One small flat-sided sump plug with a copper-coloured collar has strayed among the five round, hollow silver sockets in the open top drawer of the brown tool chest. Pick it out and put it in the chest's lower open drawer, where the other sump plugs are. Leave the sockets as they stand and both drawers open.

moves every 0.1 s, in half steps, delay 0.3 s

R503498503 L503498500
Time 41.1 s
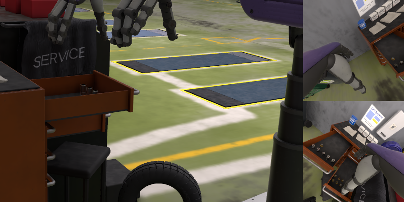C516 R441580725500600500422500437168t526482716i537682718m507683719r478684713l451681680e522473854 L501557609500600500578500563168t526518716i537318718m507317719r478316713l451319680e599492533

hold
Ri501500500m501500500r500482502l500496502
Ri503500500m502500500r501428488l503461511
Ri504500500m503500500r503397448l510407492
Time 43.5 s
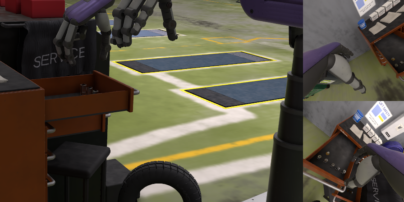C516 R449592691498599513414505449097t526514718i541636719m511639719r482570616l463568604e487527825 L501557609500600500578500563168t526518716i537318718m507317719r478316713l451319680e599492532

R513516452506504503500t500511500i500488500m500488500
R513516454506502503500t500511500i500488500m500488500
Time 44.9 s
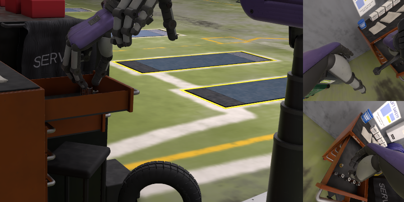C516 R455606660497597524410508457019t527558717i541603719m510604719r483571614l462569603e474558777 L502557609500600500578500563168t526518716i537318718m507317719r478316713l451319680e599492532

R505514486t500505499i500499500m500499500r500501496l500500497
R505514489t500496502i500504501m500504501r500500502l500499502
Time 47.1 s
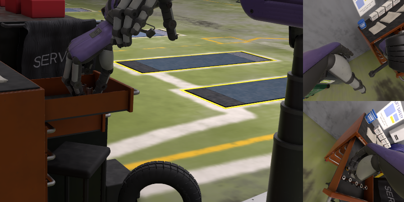C516 R457615653497597523410507457022t527558718i541606719m511606719r483571616l463568604e475563771 L502557609500600500578500563168t526518716i537318718m507317719r478316713l451319680e599492532

Rt499504500i500495500m500495500
Ri500495500m500495500
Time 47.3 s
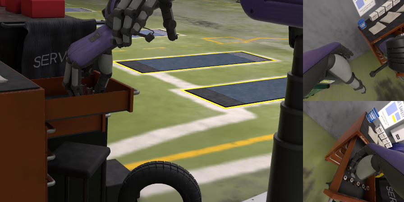C516 R457618653497597524410508457014t527562718i541603719m511602719r483571616l463568604e476564772 L501557609500600500578500563168t526518716i537318718m507317719r478316713l451319680e599492532

Rt500499500i500500499m500494500
Ri500501500m500495500
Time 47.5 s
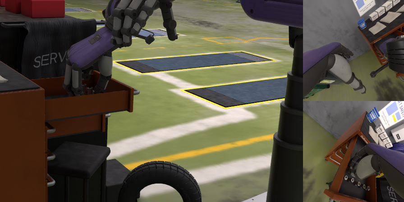C516 R457619653497597523410507457010t527564718i541600720m511600720r483571616l463568604e476564772 L502557609500600500578500563168t526518716i537318718m507317719r478316713l451319680e599492532

R503498500t501504499i500497499m500499499
R503486500t501508498i499495499m500500498r500500497l500500497
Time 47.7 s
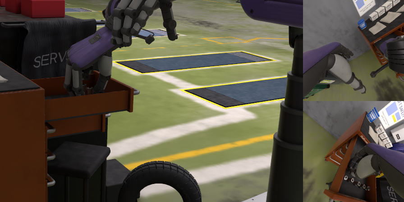C516 R457619653497597523410507457007t526564718i542599720m511596720r483571616l463568604e476564772 L501557609500600500578500563168t526518716i537318718m507317719r478316713l451319680e599492532

R501474501t501511497i499493498m500499498r500500495l501501495
R501458501r500500495
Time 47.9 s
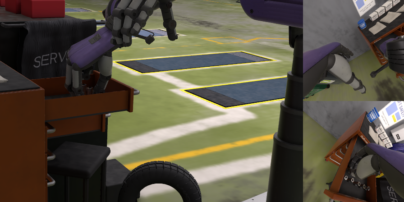C516 R457619653497597523410507457007t526563718i542600720m511593720r483571616l463568604e476564772 L501557609500600500578500563168t526518716i537318718m507317719r478316713l451319680e599492532

R501450501t501507498r500500495l501501496e487482479
R500452500r500501495l501501496
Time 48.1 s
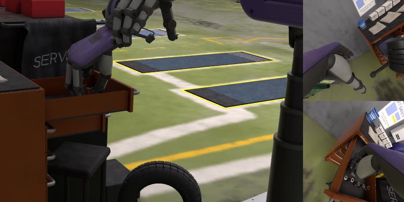C516 R457618653496597523410507457004t526566717i542599720m511594718r483570614l463568603e476564772 L501557609500600500578500563168t526518716i537318718m507317719r478316713l451319680e599492532

R500462500i498493498r500501495l501501496
R503478500r499501495l501501496
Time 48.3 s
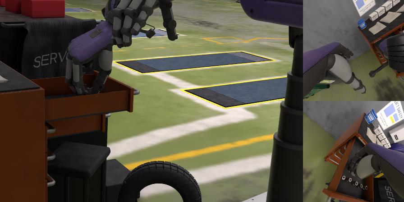C516 R457613653496597523410507457002t526568717i542599720m511592717r483570611l463569600e475563772 L501557609500600500578500563168t526518716i537318718m507317719r478316713l451319680e599492532

Rr499501495l500501496
hold
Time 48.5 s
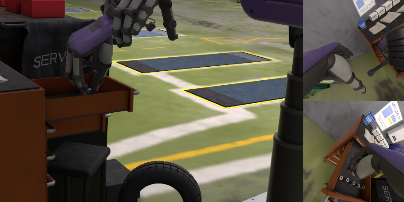C516 R457608653496597523410506457002t526567717i542599720m511592717r483571607l463570597e474560771 L502557609500600500578500563168t526518716i537318718m507317719r478316713l451319680e599492532

Rr500501495l500501496
R499496504
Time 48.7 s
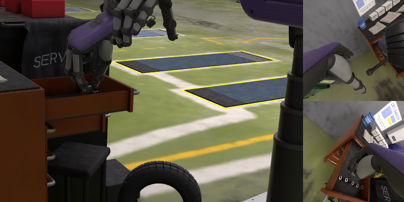C516 R457607653496597523410507457002t525567717i541599720m511592717r483571605l463571594e473560770 L502557609500600500578500563168t526518716i537318718m507317719r478316713l451319680e599492532

R492486520499500501500r500502497l500501497
R483472539496498502500
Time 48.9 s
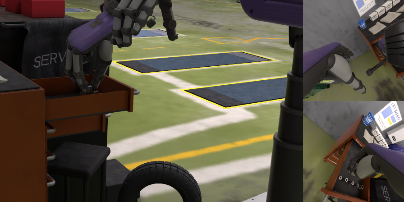C516 R457607653497597523410507457002t525567717i541599720m511592717r483571602l462571592e473560770 L501557609500600500578500563168t526518716i537318718m507317719r478316713l451319680e599492532

R472460559493498502500t502506499r499503499l500501499
R461452576490498502500
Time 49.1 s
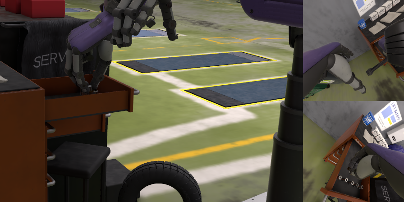C516 R456606654496597523410507457002t525567717i541599720m511592717r483572599l462572590e473560770 L501557609500600500578500563168t526518716i537318718m507317719r478316713l451319680e599492532

R457456583489498503500e515448613
R459464588489498503500t502507498i499492497m500499500r499501499
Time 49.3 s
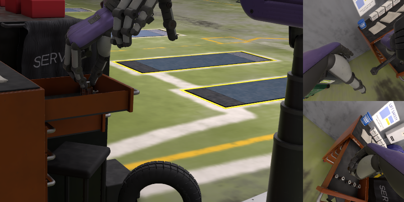C516 R454603659495598522410505456002t525567717i541599720m511592717r483573599l462573589e473558775 L501557609500600500578500563168t526518716i537318718m507317719r478316713l451319680e599492532

R460476583489498503500
R461486579489498503500
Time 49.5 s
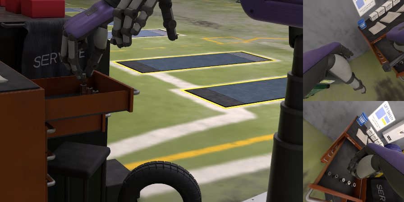C516 R449598667493598518411502455002t526567717i541599720m511592717r482574598l461573589e474553786 L501557609500600500578500563168t526518716i537318718m507317719r478316713l451319680e599492532

R463492578489498503500
R464494576487498505500
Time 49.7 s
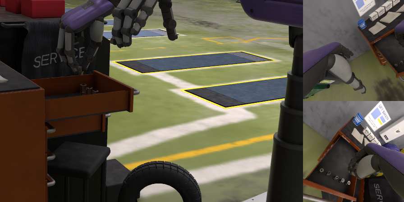C516 R444595676492599513412499453001t526568717i542599720m511591717r482575598l461573589e477545801 L501557609500600500578500563168t526518716i537318718m507317719r478316713l451319680e599492532

R463496575487500505500
R464498576489500503500
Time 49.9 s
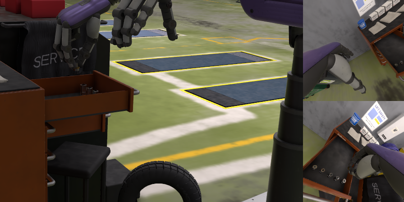C516 R440594683491599509412496452001t526568717i542599720m511591717r482575598l461573589e482538814 L501557609500600500578500563168t526518716i537318718m507317719r478316713l451319680e599492532

R463500578490500505500
R463502578490500505500
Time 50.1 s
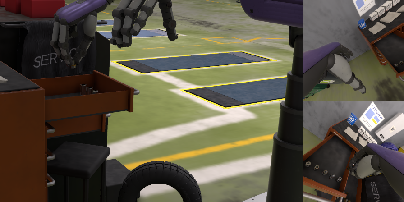C516 R436594691489599505413493451001t526568717i542599720m511591717r482575598l461573589e488527826 L502557609500600500578500563168t526518716i537318718m507317719r478316713l451319680e599492532

R463516578490500505500
R460540580490500505500e529452522
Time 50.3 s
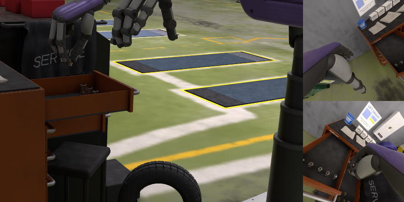C516 R432594699488599501414490451001t526568717i542599720m511591717r482575598l461573589e494515836 L501557609500600500578500563168t526518716i537318718m507317719r478316713l451319680e599492532

R467572567492500503500t503507498i498491497
R480594542
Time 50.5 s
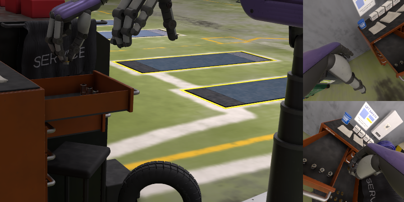C516 R428594706487599497414487450001t526568717i542599720m511591717r482575598l461573589e500502842 L502557609500600500578500563168t526518716i537318718m507317719r478316713l451319680e599492532

R492606520
R500610506
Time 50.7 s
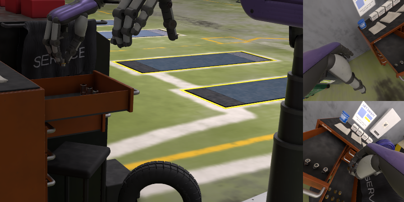C516 R423600714486599494415485450001t525568717i542599720m511591717r482575598l461573589e505492846 L502557608500600500578500563168t526518716i537318718m507317719r478316713l451319680e599492532

R503610503
R504612501
